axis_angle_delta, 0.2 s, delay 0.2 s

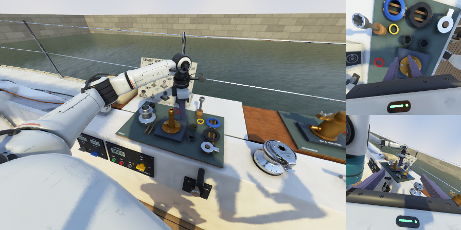R 258 -301 275, 49 87 -7, 86 -46 21, 128. L 560 259 104, 6 -4 -100, -81 -59 -2, 33. Base. Head 33 40. Camera 141 46 495, 64 41 -65, 54 -84 0

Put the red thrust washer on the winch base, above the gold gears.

right position: 0.0 0.0 0.0
left position: 5.1 2.8 1.0; rotation: -0.19 -0.31 0.93 16.6; gripper: 7.0
base: 0.0 0.0 0.0
head: -0.1 0.0
